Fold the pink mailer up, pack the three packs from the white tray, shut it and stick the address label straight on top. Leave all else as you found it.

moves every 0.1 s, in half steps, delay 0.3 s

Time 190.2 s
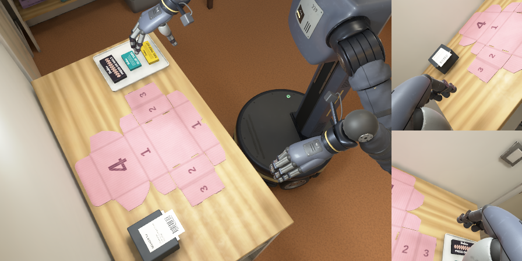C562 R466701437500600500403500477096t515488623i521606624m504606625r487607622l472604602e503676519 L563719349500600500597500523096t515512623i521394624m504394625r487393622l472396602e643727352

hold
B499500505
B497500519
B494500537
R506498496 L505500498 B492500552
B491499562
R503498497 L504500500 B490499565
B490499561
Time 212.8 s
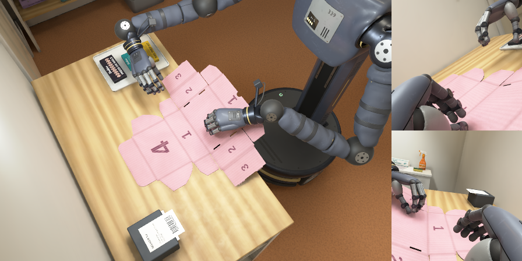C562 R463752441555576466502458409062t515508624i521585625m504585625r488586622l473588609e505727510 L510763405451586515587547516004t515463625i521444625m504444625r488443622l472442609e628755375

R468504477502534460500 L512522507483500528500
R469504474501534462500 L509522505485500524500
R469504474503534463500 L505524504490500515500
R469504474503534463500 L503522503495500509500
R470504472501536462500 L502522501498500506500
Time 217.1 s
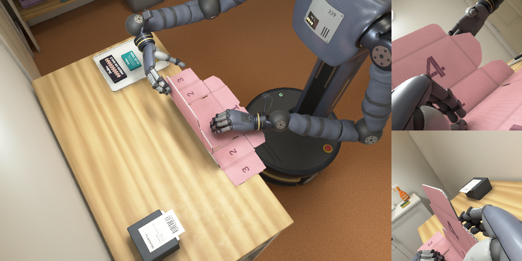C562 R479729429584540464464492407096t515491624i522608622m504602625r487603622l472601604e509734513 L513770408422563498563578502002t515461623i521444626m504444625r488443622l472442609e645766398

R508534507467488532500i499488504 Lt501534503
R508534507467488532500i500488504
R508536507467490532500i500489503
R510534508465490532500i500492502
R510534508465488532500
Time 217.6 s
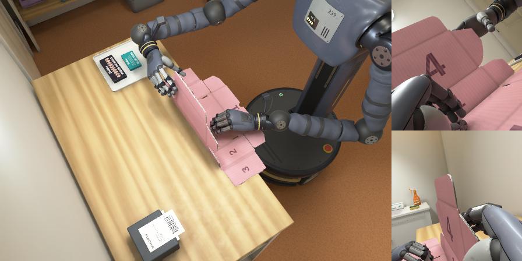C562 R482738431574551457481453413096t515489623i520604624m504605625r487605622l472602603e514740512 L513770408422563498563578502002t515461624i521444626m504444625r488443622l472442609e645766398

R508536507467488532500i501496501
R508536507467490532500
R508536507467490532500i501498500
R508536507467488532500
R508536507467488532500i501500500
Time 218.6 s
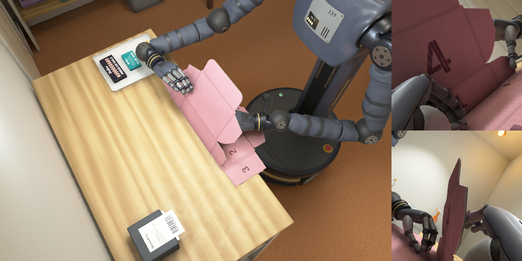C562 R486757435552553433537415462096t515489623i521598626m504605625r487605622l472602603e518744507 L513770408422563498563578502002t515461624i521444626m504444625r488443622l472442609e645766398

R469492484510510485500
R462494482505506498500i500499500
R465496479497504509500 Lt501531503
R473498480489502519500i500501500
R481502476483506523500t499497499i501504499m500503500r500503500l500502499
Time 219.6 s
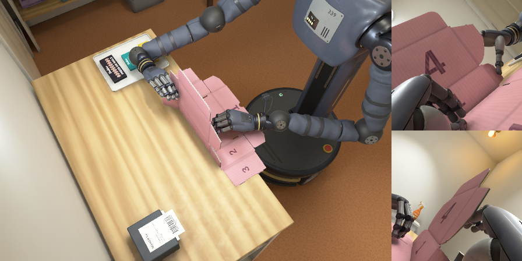C562 R474755425542549423532413462096t517488623i521598626m504606625r487606622l472604602e512735499 L513770408422563498563578502001t516460623i521444626m504444625r488443622l472442609e645766398

R501508456513514477500t496501500i500504499e518520498 Lt501533503
R510508457511510481500t496503501i500504499e517518494
R512506468505504487500t497505502
R508504484500502494500
R502502494t500505502 Lt501533504
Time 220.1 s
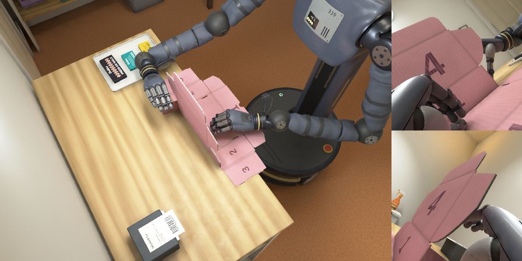C562 R472756416536549421511414451096t515483621i521603625m504606625r487607622l472605602e517741498 L513770408422563498563578501001t515460622i521444626m504444625r488443622l472442609e645766398

hold
Rt501506502i500497501m500498500r500498500l500499501
R475500527511498498500t502507502i500494501m500495500r500495500l500496502 Lt501532504
R441500568527494495500t502508502i500492501m500494500r500494500l500495503 Lt501531504
R438500588540498496500t502513501i500487500m500488500r500489500l500493504
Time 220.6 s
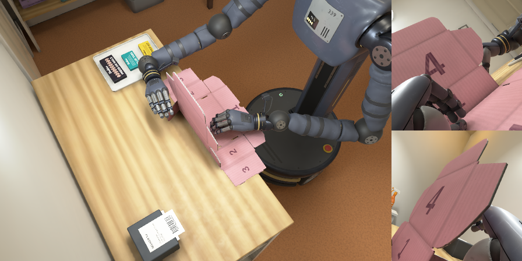C562 R474757412537550422505415448096t513486622i521606624m504606625r487607622l472605602e519742497 L513770408422563498563578502002t515461622i521444626m504444625r488443622l472442609e645766398

R459502581548508497500t501513500i500488500m500488500r500489500 Lt501530505
R483504570553514500500t500512500i500489500m500488500r500489500l500492504 Lt501529505
R495504564552518504500t500510500i500493500m500489500r500489500l500491503 Lt501528504
R519506565533520508500t500514500i500488500m500488500r500489500l500490502
R549504565511518510500t500513500i500488500m500488500r500489500l500488501e555548612 Lt500529504
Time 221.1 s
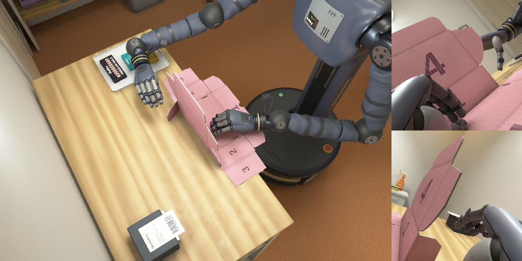C562 R463758428539568438502432427077t515501625i521591625m504594625r487595622l472597606e511737507 L513770407422563498563578502001t516460623i521444626m504444625r488443622l472442609e645766398

R567500567495518513500t500511500i500488500m500488500r500488500e574550617 Lt500530504
R582498573487518517500t500509500i500495500m500490500r500489500
R591498576482518519500t500502500i500495500m500495500r500494499l500494499 Lt500530504
R565498554486512514500t500503500m500497500r500496499l500498499
R525498520i500498500l500494500
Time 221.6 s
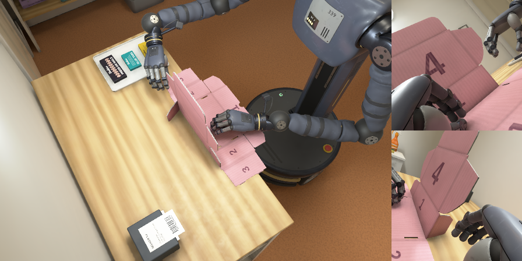C562 R471759447522584451491451413042t515519624i521574625m504576625r487578622l473579610e522746535 L513770408422563498563578502001t516459623i521444626m504444625r488443622l472442609e645766398

R500500500498500499500t501514497i500493499m500495499r500499500 Lt500531503
Rt500503500i500498500m500499500
Rt500499500i500501500l500499500 Lt499531503
L497524497 B499500500
L494524493t499532504 B496500500
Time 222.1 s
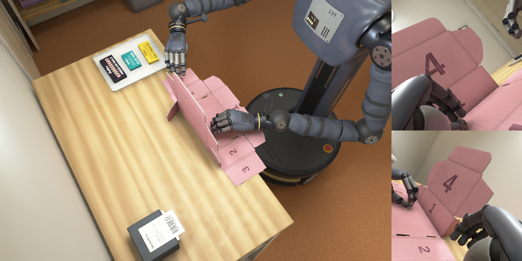C562 R484758459509581442489443419028t515526624i521569625m504569625r488570621l472573609e540752552 L513770408422563498563578502001t515460624i521444626m504444625r488443622l472442609e645766398

L488524491 B493500500
L483524489 B491500500
L480526486 B489500500
L477526483t499531503 B487500500
L475526482 B486500500
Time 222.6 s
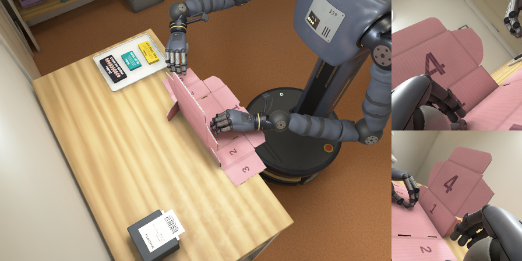C562 R485758459509581442488443419029t515525624i521569625m504569625r488570621l472572609e541752553 L513770408422563498563578502001t515460623i521444626m504444625r488443622l472442609e645766398

L474526484 B486500500
L476526485 B486500501
L478526483 B487500501
L481526487 B489500500
L487526489500498496500 B492500500
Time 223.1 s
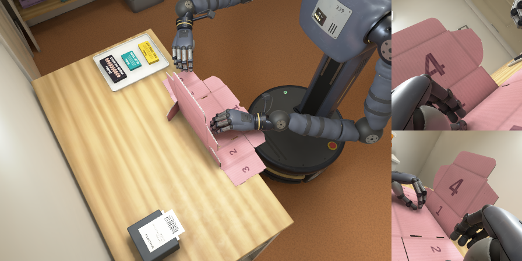C562 R491758463509581442488443419029t515525624i521570625m504569625r488570621l472572609e547752556 L513770408422563498563578501002t514461624i521444626m504444625r488443622l472442609e644765399

L493526491 B495500500
Lt500532503
hold
hold
R531506490481506506500r500497500l500497500 L494512498503506486500
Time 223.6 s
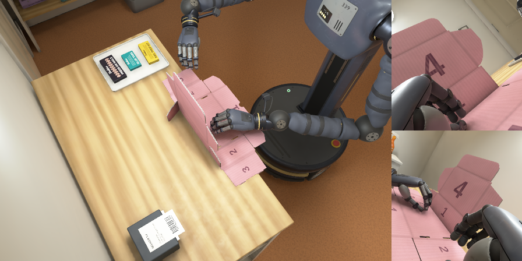C562 R495758466509581442489443419029t515525624i521570625m504569625r488570621l472572609e552752559 L513770408422563498563578501002t514461624i521444626m504444625r488443622l472442609e645765400

R563512485463512514500t501511498i500494499m500497499 L490520498506510472500
R575516483458514516500t500502500i500497500m500498500 L493526495507512464500
R572514484456514516500t501511497i500494499m500496499 L493530495508512460500
R570516483456514516500t502523492i499488497m500492498 L493528495507510458500t501529503
R571518481458512514500t500504500i500498500m500499500e624524448 L495530496507510458500t502528503
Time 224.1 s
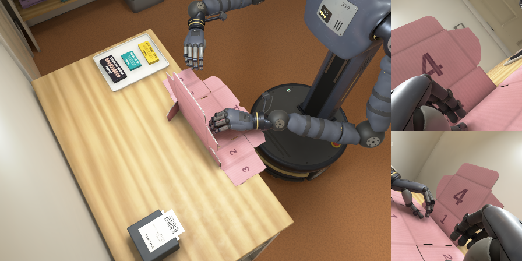C562 R502759464503572431488432428027t515526624i521569625m504568625r488568621l472570609e563758558 L512769408427568502568573500005t513464624i521444626m504444625r488443622l472442609e642760390

R574520472468510512500t499490503i500504501m500502501e591504478 L495530496507510458500
R573526463481506506500e560492505 L497532497507510458500t502527503
R559544462e532492512 L497532497505510457500
R537558463e506496507 L499532497504510459500t502526504
R502552454e467506496 L503530499504506472500t502526504
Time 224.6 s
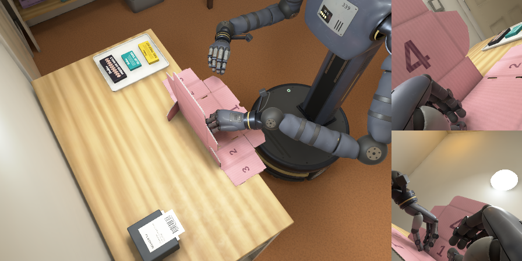C562 R522762458485541410493409460010t516538622i521562624m504564625r488567621l472569609e597766548 L511770408453587514588548496004t514463623i521444626m504444625r488443622l472442609e628740368

R471536447e446512480 Lt502524504
R473518464e460510481
R490506488e488504493 Lt502523504
Lt501522504
Lt501522504
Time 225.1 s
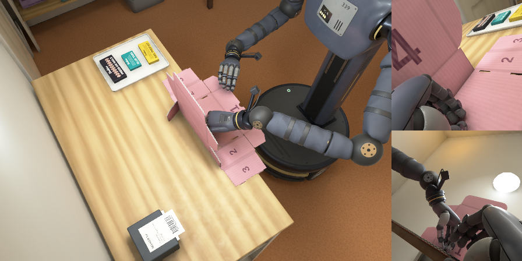C562 R528773446484537409493407463023t515528624i521566625m504566625r488567621l472569609e595766547 L510770407475595519596527491004t515463623i521444626m504444625r488443622l472442609e618728362

R498502499500500500500 Lt501522504
hold
R497490497503500499500t500496500i500504500m500503500r500503500l500503500 Lt501521504
R497474497509500499500
R496464494514498497500t500492500i500508500m500508500r500507500l500507500 Lt501522503
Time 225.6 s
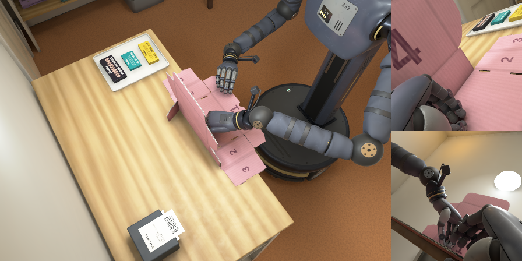C562 R527774445484538409493407463023t515528624i521566625m504566625r488567621l472569609e593766546 L510770407475595519596527491003t515462624i521444626m504444625r488443622l472442609e618728362

R493460491515494495500t500494500
R486458486516490491500t500494500i500507500m500508500r500507500l500507500e416476548
R483460483519488490500t500495499i500506500m500506500r500507500l500507500e392466550
R478462479521486489500m500505500r500505500e371452544
R473466475525486486500 Lt500522503
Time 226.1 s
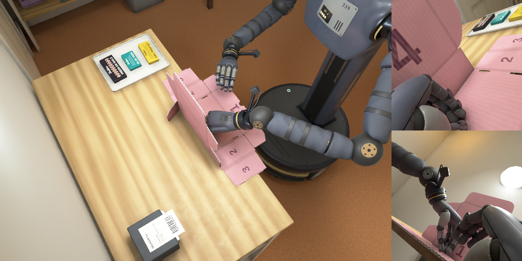C562 R527767444487546412492411455041t515517625i521573625m504573625r488573621l472575610e587764553 L510770407475595519596527491002t515461624i521444626m504444625r488443622l472442609e618728362

R470470472528488483500t497499500i500506500m500506500r500506500l501505500
R469476469530492483500t496501500l500505500
R466482470530496483500t496497500i500509500m500509500r500509500l501505500
R464486470528500481500l500503499
R462492469528506481500t496499500l500503499
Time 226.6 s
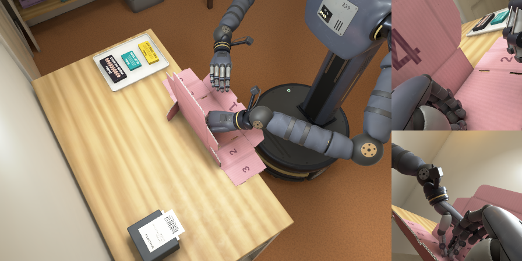C562 R522758438504564423488424436059t517506624i521580625m504580625r487581621l472583610e551749563 L510770408475595519596527491002t514461623i521444626m504444625r488443622l472442609e618728362

R462496471527512480500t495501500i500502500l500503499
R463498473525516479500t495498500i500505500m500504500r500505500l500507498
R462502475523518479500m500504500l499507497
R462506475522520480500t495500500
R463508478524520481500t495502501r500501500 Lt501521504
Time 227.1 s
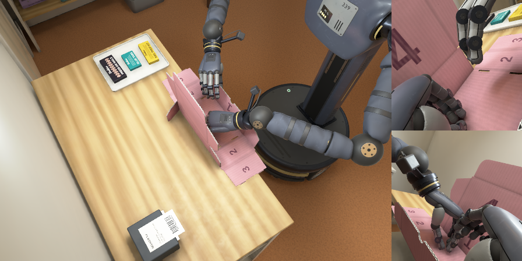C562 R515755432515580442474446420073t517501624i521589625m504589625r487589621l473588610e529734557 L510771408475595519596527491002t514461623i521444626m504444625r488443622l472442609e618728362

R472510483526518482500t495498500i500506500m500506500r500505500l499507497
R487512489529514485500
R498512493531510486500i500504500 Lt501520504
R501512496531510486500t496502501
R503514497531510486500t497503501
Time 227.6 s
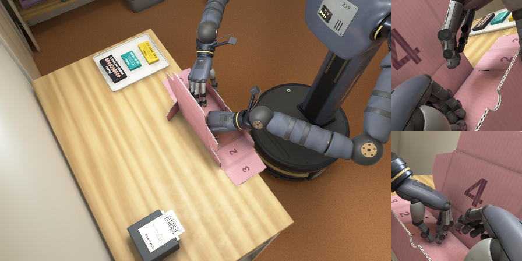C562 R507756427522588457452472417085t515494624i521595625m504594625r487595622l473592608e525735545 L510771407475595519596527491002t515461623i521444626m504444625r488443622l472442609e618728362

R504514495533508485500t499504501l500503499 Lt501519504
R504514495533508485500t500506501
R505516493532508484500t502505501
R505516493532508484500t502505501
R507516494533508485500t503505501
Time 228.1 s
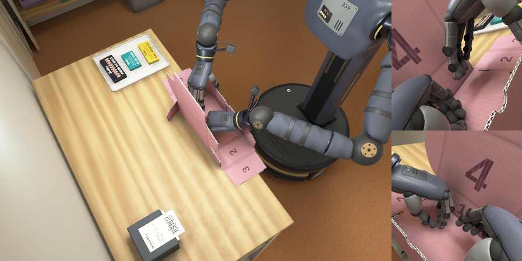C562 R508759428531593480442502419092t511492624i521599625m504598625r487599621l472597606e520732535 L510771407476595519596527491002t515461623i521444626m504444625r488443622l472442609e618728362

R507516494533508487500t503505501
R506516496531510486500t503504501
R504518495524508487500t503504501
R501524496514502492500e499496478
R501530498t503504501e502502494
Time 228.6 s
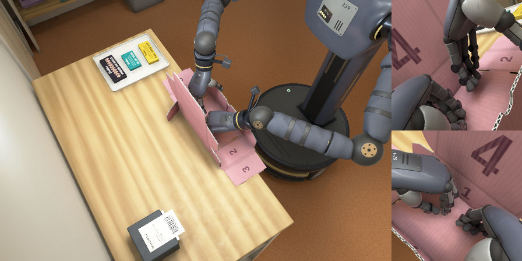C562 R510762428543590504437533429089t513495624i521599625m504598625r487599621l472599605e517728521 L511771407476595519596527491002t515461623i521444626m504444625r488443622l472442609e618728362

R501534498
R501534498
Rt500509502r500503500
Rt499510502m500503500
Rt499511502m500504500r499506501
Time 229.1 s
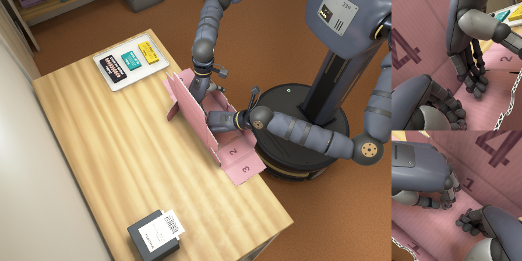C562 R511765428547588511436542435092t517491623i521599625m504597625r488597621l472599605e517727517 L511771407475595519596527491001t515460623i521444626m504444625r488443622l472442609e618728362

Rt498512502m500505500
Rt498512503m499505500r499507500 L508508495t501531503i500491500m500491500r500491500l501492500
Rm499505500r499508500 L514472486500498494500t501543501i500483500m500483500r500488500l500484500
Rt498512502m499505500r498509499 L522448474502490494500t500551496i500476500m500477500r500476500l500480501
Rm499506500r498510499 L529446472507478494500i500473499m500477500r500473500l498477500
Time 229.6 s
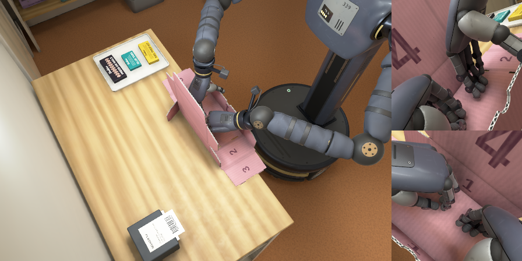C562 R510765428546588511436541435090t517492624i521599625m504597625r488595622l472599605e517727517 L511771408475595519596527491001t514460623i521444626m504444625r488443622l472442609e618728362

Rt497514502r498511499 L534462472509468493500t500505499i500480500m500481500r500479500l500480498e532492484
Rt498513502r498511499 L535478475509464493500t502490502m500488500r500488499e532498488
Rt498512502m500506500r499512499 L535488475509462493500t502487503i500496500l502494498
Rr499512498 L534488476510462491500t502492501l501498499
Rr499513498 L534490476510462491500t499498499m500499500
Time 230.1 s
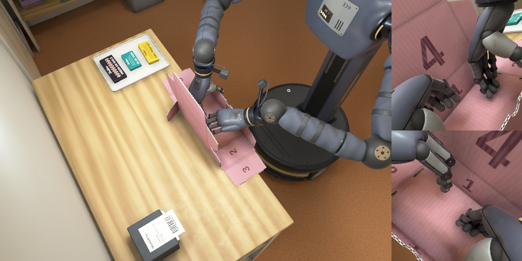C562 R511765428546588511436541435089t516495624i521599625m504597625r488596622l472599605e517727517 L518759402477595519597522506083t515512622i521412625m504414625r488412622l471412610e625724358

L535490479510462491500
Rt498514502r498513498 L538490478510464491500t498507499
Rr498513497 L536490477510464491500t498511499
L536492477510462491500t498513499
Rr497514497 L534488476509462493500t499506500
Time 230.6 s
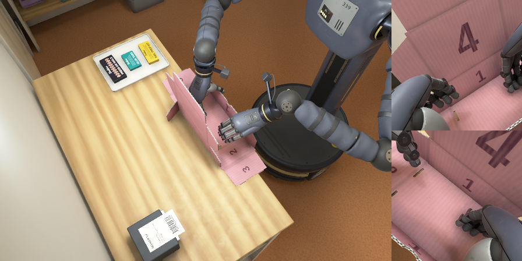C562 R511765428545589511435541436090t515493624i521599625m504599625r488597622l472599605e517727517 L529755397476595519589515542065t516488625i521408625m504409625r487408621l473407608e631726357

Rt499512502 L532496476507464492500t500501500
Rm499505500 L533510474508466490500t501498501e512498496
Rr497514497 L527538474507474492500e522504498
Rm499504500r497515497 L515570476504488495500t500499500e533514504
L506570483501496498500
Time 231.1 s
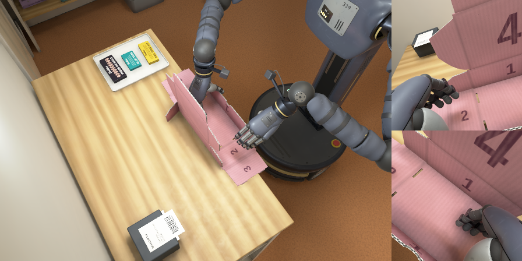C562 R511765428546588511436541435088t514496624i521599625m504599625r488598622l472599605e517727517 L540751391474595518570505572077t514500624i521408625m504408625r487408621l473407608e635726357

Rt500511502 L499538491
Rt500510502
Rr497515497
hold
Rm500503500r497516496
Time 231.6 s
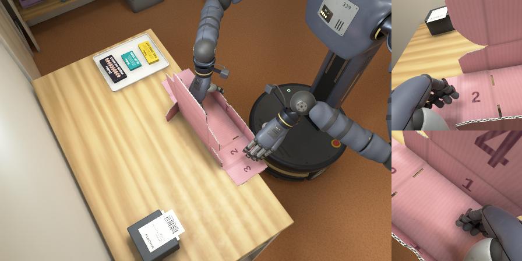C562 R511765428546588511436541435088t514496625i521599625m504599625r488598622l472599605e517727517 L545763386475595518560501580075t515498624i521408625m504408625r487408621l473407607e642729357

Rt501511502
Rm500503501 L492506497
hold
Rt501510502m500502501r497516496 L492506497
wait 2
Rm499503500r497515497 L465504485501480498500
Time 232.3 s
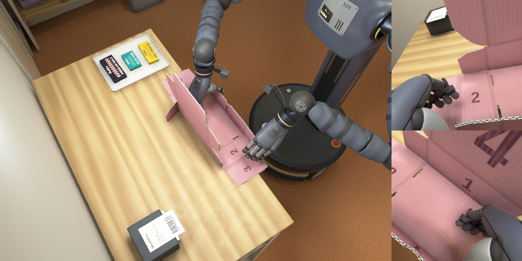C562 R511765428546588511436541435089t515495625i521599625m504599626r487600621l472599605e517727517 L545763386475595518560501580075t515498624i521408625m504408625r487408621l473407607e641729357

L434504471501460498500
Rt501511501r497514497 L418504468500454500500
L424504468500458500500e418510532
Rr497514497 L445504465500482500500t503498501
Rt499504500m500501499r498513497 L465502462500512500500
Rt498500500 L482504461500532500500t507496501
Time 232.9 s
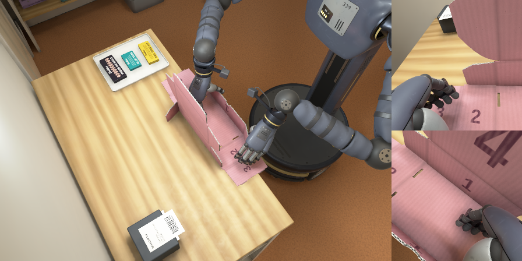C562 R511765428546588511436541435087t515497625i521599625m504599626r487600621l472599605e517727517 L534763382472595512540500591076t513500624i521408625m504408625r487408621l473407607e628733362

Rt498499500 L490504462500542500500t507496501
Rt497498500m500499500r499511498 L494504466500546500500
Rt497498500m500498501r500511498 L495504468500546500500
Rt497498500 L491504478500546500500
Rt497498499r500510499 L487504489502546501500t499500500
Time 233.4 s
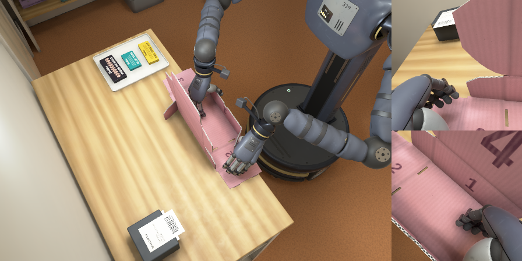C562 R510765427544589510434539436084t517501625i521599625m504601625r486601621l472599605e517727517 L526763373474595516551500586075t515498624i521408625m504408625r487408621l473407607e627729360

Rt497499500 L485504494500548500500t497501500e503476486
Rr500510499 L482504496500548500500e496476488
Rt497501500r500510499 L482504496500546500500
L487504501500546500500
R508532503t497503500 L505504527502544501500
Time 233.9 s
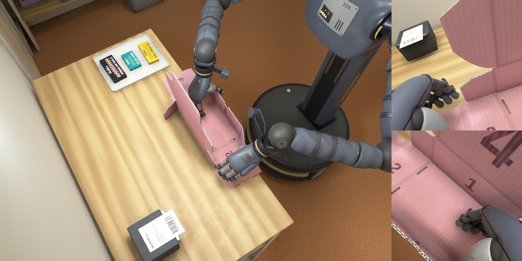C562 R510765427543590510434539436089t516495624i521599625m504599625r487601621l472599605e517727517 L525763369483595526583500555073t517497625i521408625m504408625r487408621l473407607e633723355

Rt497503500r500510499 L525508554503540499500i503500501
Rr502510499 L532512569501528498500
Rr502507499 L528514562i504497500
L512514543499488497500i504497500
Rr500506499 L494514528499466497500
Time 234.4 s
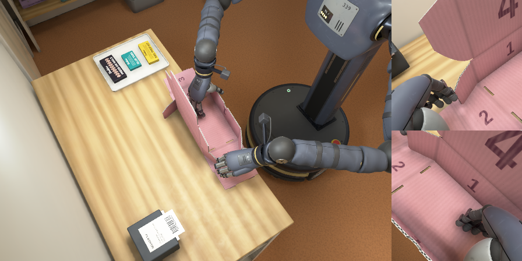C562 R510765427543590510434539436089t515495624i521599625m504599626r486602621l472599605e516727517 L527763372493595530598501520073t515498625i518411625m504408625r487408621l473407607e633720354

Rr500505500 L485514524499456497500i500499500
Rr500504500 L483512523501456498500i499501500
R510532502t498503501 L478510526500466500500
Rr500503500 L472508530500480500500
L469508538501488498500m501497500
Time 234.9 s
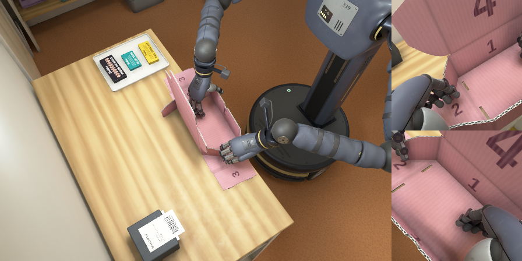C562 R510765427543590510434539436089t515495624i521599625m504599626r488602621l472599605e517727517 L529765384490596527594500535075t515498625i523407626m504408625r487408621l473407607e634724355

R509532503r501501501 L466510539501490498500i499499499
Rr502500502 L465510538501490498500i499498499m502495500e456512522
Rr502498502 L469512533501490498500i498498499m502494500
Rr501497502 L479510518i498497499m502494500
Rr501496502 Li498496499m502493500
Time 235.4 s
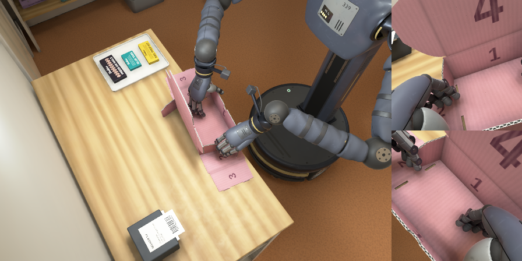C562 R510765427543590510434539436089t515495625i521599625m504599626r487604620l472599605e517727517 L523766392483595525584501554072t515498625i522410626m503412625r487408621l473407607e626730361

Rr501495502 Li498496499
Rr501494502 Lt500500499m502493500
Rt497502500r501493502 L495498492t500505499i497491499m502489500r500496500l500497499
Rr501492502 L499454487t500507500i497488499m502486500r500494500l500495498
R511532504r500491503 L503406480499502504500t500506500i497488499m502486499
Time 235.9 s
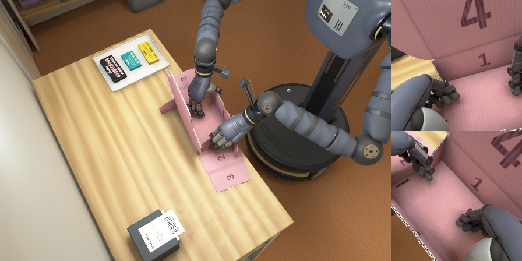C562 R510765427543590509434538436088t515495625i521599625m504599626r488604621l472599605e517727517 L520767398482595524582501557073t515498625i522410625m504410625r487408621l473407607e621732364

L518412475491512518500i499492499
Rr499494502 L533452474486524531500i501502501m500495499
Rm501501500 L544484474486530538500i502505501m499505500
L544496474485530541500i502505501m498507501e615490477
L541502477483530541500e611486483
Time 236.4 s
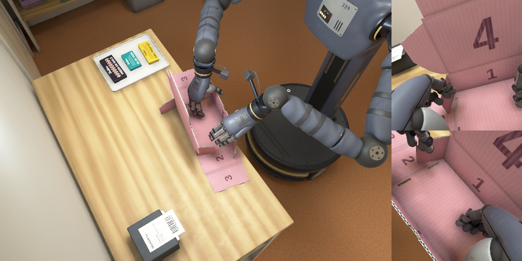C562 R509765427543590509434538435089t515495624i521599625m503598625r489599622l472599605e517727517 L522752395478595522584507554093t515504624i519396624m506396625r487402621l472402606e623727360

L540504479483530541500t500495500i500505500m499505500r500505500l500503502e603486493
Rt497503500r499494502 L541504477485530541500t500488500i500513500m500512500r500513500l500510504
L539504474485530541500t500488500i500513500m500512500r500513500
Rr498494502 L539504476485530541500t500489500i500511500m500512500r500506500l500509502
L540506479485530541500t500494500i500503500m500502500r500504500
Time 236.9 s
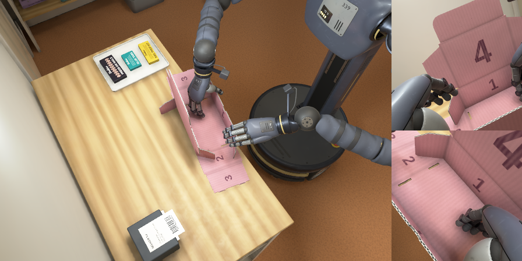C562 R509765427543590509434539435089t515495624i521599625m504598625r488599621l472599605e517727517 L532750388449584518585546526086t515503624i521403625m504402625r487403621l473402606e652724354

L543518482485522541500t501480498i500510499m500505499r500503500l500504500
Rt497502500m500501499 L546530485485510539500t500498500i500502500m500501500
L548548497489490534500t501484498i500510500m500507500e559592601
L547564507494470528500t500508501i500497501m500501501
L549578512495458524500
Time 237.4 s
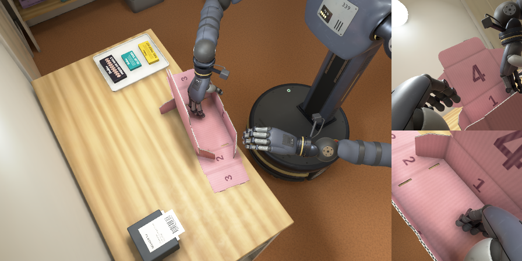C562 R509765427543590509434538435088t515496624i521599625m504598625r488599622l472599605e517727517 L544750383425563523563577496054t515486624i521418625m504415625r488416621l473415609e672729362

Rt497501501m500499501 L552584515495452524500
L546598515497458520500
L532614512499470515500
L500608496501482509500
Rt498504500 L464586476
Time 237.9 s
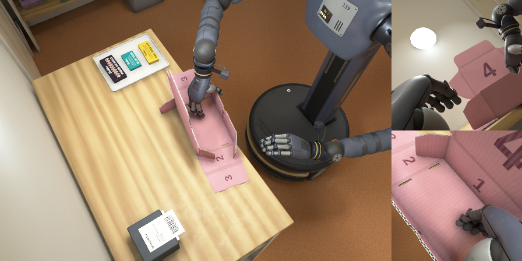C562 R509765427543590510434538435089t515495624i521599625m504599625r488599621l472599605e517727517 L558766383409541496541591501053t515487625i521419626m504418626r488417621l472416610e686755402

Rt498505500 L457550473
L475520487
hold
hold
hold
